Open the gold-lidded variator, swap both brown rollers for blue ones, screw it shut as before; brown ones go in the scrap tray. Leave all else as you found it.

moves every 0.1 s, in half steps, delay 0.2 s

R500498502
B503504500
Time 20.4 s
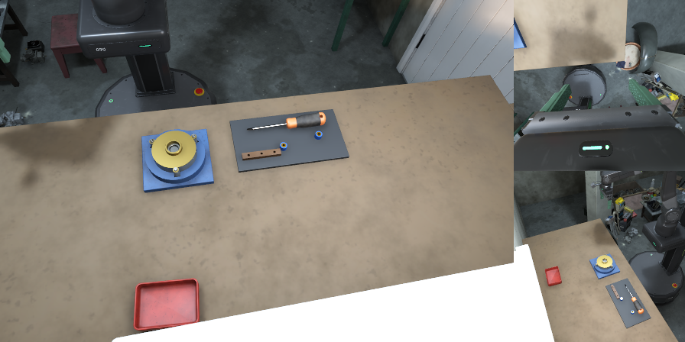C562 R372634377500600500402500482110e404534453

B511514500
B521527500
B527536500
B529539500
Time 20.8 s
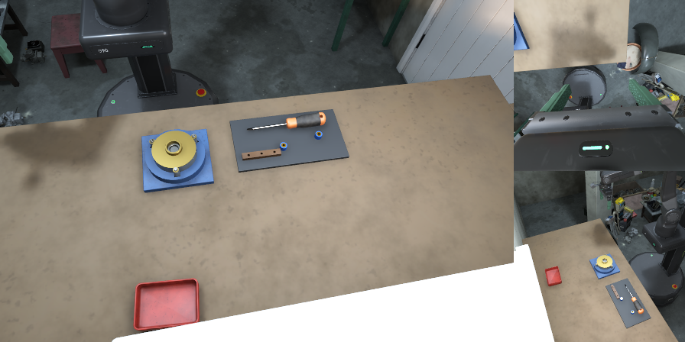C562 R376634375500600500402500482110e407534452

B525534499
B517523499
hold
hold
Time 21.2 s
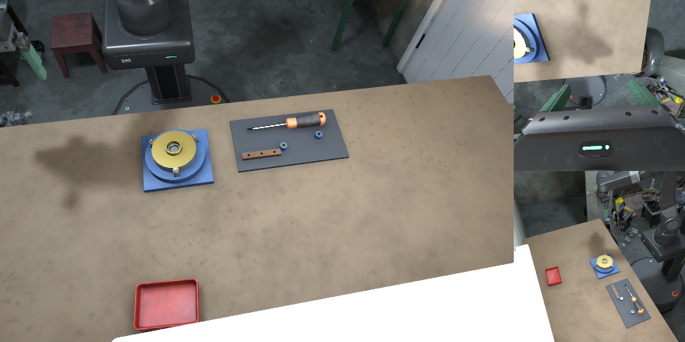C562 R395634366500600500402500482110e426534442

R495500503
hold
hold
hold
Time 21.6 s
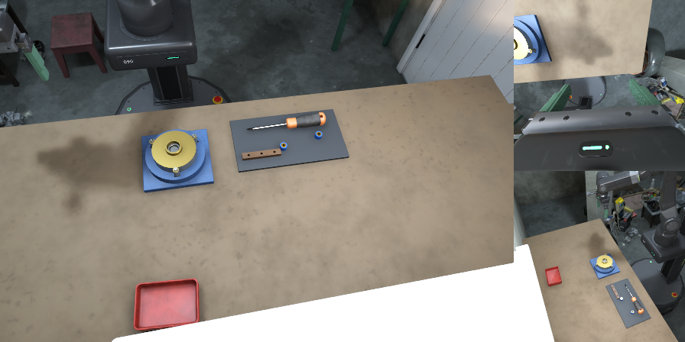C562 R394634366500600500402500482110e427534442

hold
R514504499500518500460
R530512498500540500460
R550520495500564500460
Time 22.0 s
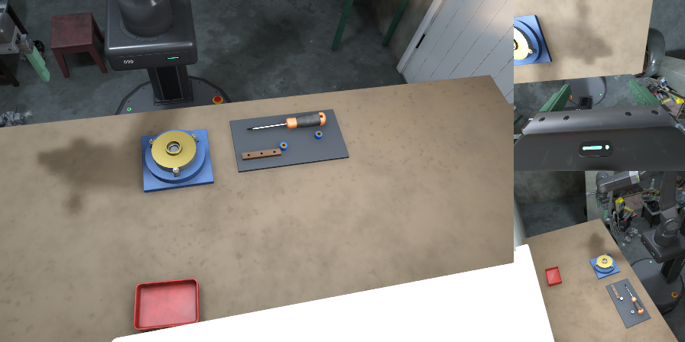C562 R395635366500600500401500487110e427534442

R566526494500584500500
R578532491500598500460
R582536491500608500460
R584538490498610500460
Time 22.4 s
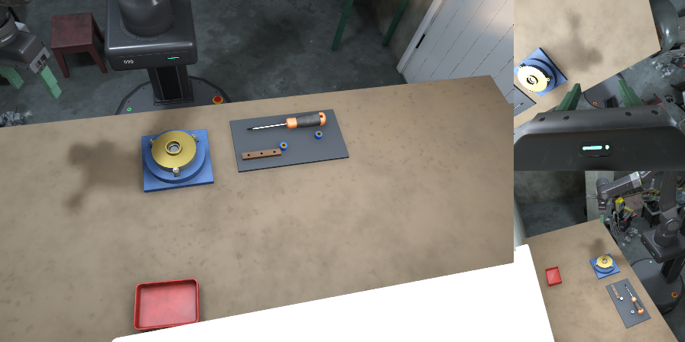C562 R406639365500600501406500535070e429534441

R584538490498610500460
R584540492500610498474
R584540492500610498500
R582542491498610498500
